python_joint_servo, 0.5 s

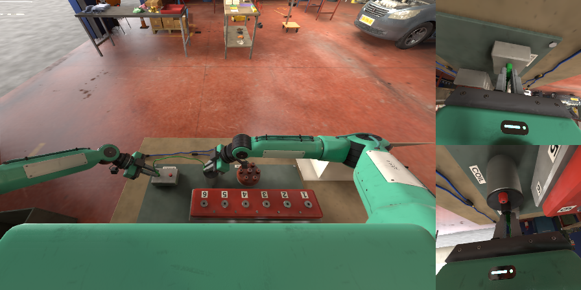R joints 65 33 -93 115 68 -44 -8, 442 49 131, 0 65 -76, -100 0 0, 10. L joints 62 73 -98 108 117 -42 -81, 444 302 73, -1 -65 -76, 100 -1 0, 10. Torso joints 777. Base. Head 0 53. Camera 130 2 710, 60 0 -80, 0 -100 0
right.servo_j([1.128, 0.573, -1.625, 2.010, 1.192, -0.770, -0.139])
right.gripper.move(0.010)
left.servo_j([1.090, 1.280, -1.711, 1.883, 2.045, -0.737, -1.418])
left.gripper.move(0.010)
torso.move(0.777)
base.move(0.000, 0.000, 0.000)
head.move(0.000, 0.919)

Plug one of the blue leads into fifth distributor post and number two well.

right.servo_j([1.148, 0.602, -1.616, 2.039, 1.218, -0.789, -0.144])
right.gripper.move(0.025)
left.servo_j([1.106, 1.307, -1.697, 1.890, 2.051, -0.772, -1.418])
left.gripper.move(0.025)
